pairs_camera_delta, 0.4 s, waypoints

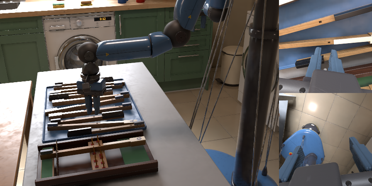R 343 -385 1947, 2 91 42, 71 -31 63, 94. L -172 65 1232, 2 91 42, 98 8 -20, 19. Base. Camera 658, -2 -91 -42

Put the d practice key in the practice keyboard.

L: position x=+1 y=-7 z=+38 rotation rx=+0.4 ry=+22.3 rz=+10.3
